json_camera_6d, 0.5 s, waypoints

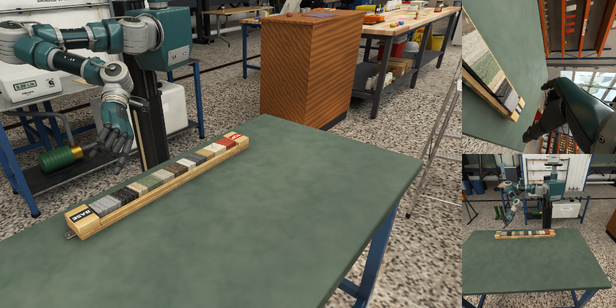R -299 18 737, -46 89 -7, 72 33 -61, 72, tips 15 -12 123, 15 106 123, 6 43 74, -10 40 66, -22 39 60. Base. Camera 504, -3 -87 -49
{"arm": {"position": [-0.299, 0.018, 0.737], "rotation": [0.516, 0.327, 0.792, 0.724, 0.328, -0.607], "gripper": 0.072, "thumb": [0.015, -0.012, 0.123], "index": [0.015, 0.106, 0.123], "middle": [0.006, 0.043, 0.074], "ring": [-0.010, 0.040, 0.066], "little": [-0.022, 0.039, 0.060]}, "base": [0.000, 0.000, 0.000]}

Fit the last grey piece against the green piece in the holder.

{"arm": {"position": [-0.300, 0.015, 0.736], "rotation": [0.509, 0.335, 0.793, 0.723, 0.334, -0.605], "gripper": 0.072, "thumb": [0.015, -0.013, 0.123], "index": [0.015, 0.106, 0.123], "middle": [0.006, 0.044, 0.074], "ring": [-0.010, 0.040, 0.066], "little": [-0.021, 0.039, 0.059]}, "base": [0.000, 0.000, 0.000]}
